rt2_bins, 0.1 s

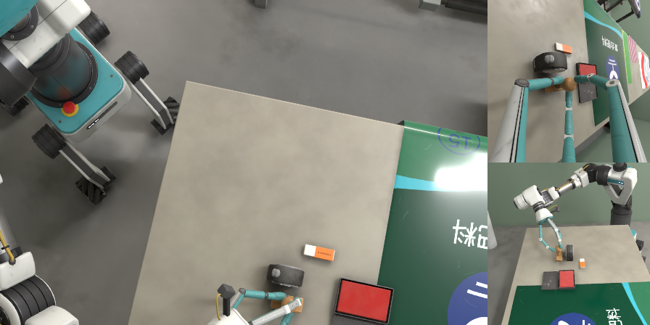R 837 3 72, 27 68 -68, 93 -1 36, 25, tips 0 -17 199, 17 9 199, -18 10 199. Camera 729 -25 1292, -12 13 -98, 69 72 1

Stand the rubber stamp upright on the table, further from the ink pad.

0 128 128 132 128 128 128 240 128 128 128 127 128 128 128 128 128
